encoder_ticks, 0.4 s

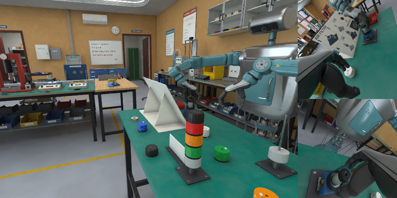R joints 95 30 -100 64 128 -92 -114, 493 -187 116, 0 2 -100, -81 58 1, 65, tips 15 6 124, 23 86 125, 7 87 126. L joints 85 53 -81 122 67 -59 27, 463 133 163, 0 0 -100, -71 71 0, 60, tips 15 -9 124, 21 -84 125, 4 -84 125. Torso joints 288. Base. Camera 1084 731 398, -29 -92 -25, -95 31 -2
3128,2390,907,2776,3505,999,753,65,15,6,124,23,86,125,7,87,126,3021,2654,1127,3439,2811,1375,2358,60,15,-9,124,21,-84,125,4,-84,125,288,0,0,2048

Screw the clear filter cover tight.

3155,2238,845,2708,3350,801,309,42,15,19,124,23,74,125,7,74,126,3021,2655,1127,3439,2812,1375,2358,60,15,-9,124,21,-83,125,4,-84,125,288,0,0,2048
